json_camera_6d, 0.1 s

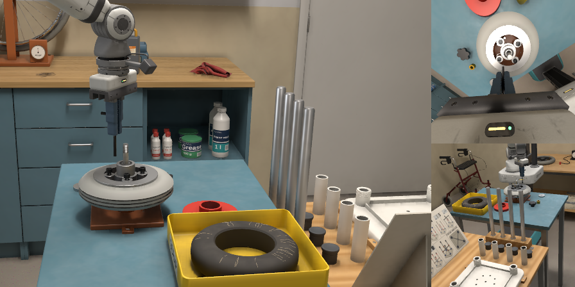R -215 -32 1234, -4 95 31, -40 27 -88, 5. Base. Camera 534, 4 -95 -30
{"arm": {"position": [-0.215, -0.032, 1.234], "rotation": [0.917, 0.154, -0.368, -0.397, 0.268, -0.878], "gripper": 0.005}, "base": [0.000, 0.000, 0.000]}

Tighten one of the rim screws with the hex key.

{"arm": {"position": [-0.220, -0.023, 1.209], "rotation": [0.999, 0.018, 0.044, 0.036, 0.309, -0.950], "gripper": 0.000}, "base": [0.000, 0.000, 0.000]}
